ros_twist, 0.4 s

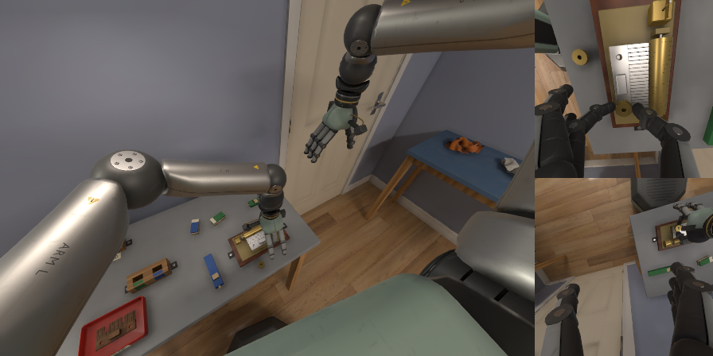R 503 -379 351, 0 0 -100, 0 100 0, 126, tips 0 -75 145, 23 74 147, 0 74 147, -23 74 147. L 431 -147 61, -1 0 -100, 100 1 -1, 23, tips 0 21 145, 23 -78 145, 0 -20 146, -23 -79 145. Base. Camera 133 -30 694, 66 -24 -71, -34 -94 0

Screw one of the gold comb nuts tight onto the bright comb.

right_twist: {linear: {x: -0.001, y: -0.001, z: 0.000}, angular: {x: 0.00, y: 0.00, z: 0.00}}
right_gripper: {position: 0.126}
right_thumb: {thumb_x: 0.000, thumb_y: 0.000, thumb_z: 0.000}
right_index: {index_x: 0.000, index_y: 0.000, index_z: 0.000}
right_middle: {middle_x: 0.000, middle_y: 0.000, middle_z: 0.000}
right_ring: {ring_x: 0.000, ring_y: 0.000, ring_z: 0.000}
left_twist: {linear: {x: -0.001, y: -0.001, z: 0.009}, angular: {x: 0.02, y: 0.00, z: 1.86}}
left_gripper: {position: 0.025}
left_thumb: {thumb_x: 0.000, thumb_y: 0.000, thumb_z: 0.000}
left_index: {index_x: 0.000, index_y: -0.029, index_z: -0.014}
left_middle: {middle_x: 0.000, middle_y: 0.000, middle_z: 0.000}
left_ring: {ring_x: 0.000, ring_y: -0.028, ring_z: -0.014}
cmd_vel: {linear: {x: 0.000, y: 0.000}, angular: {z: 0.000}}
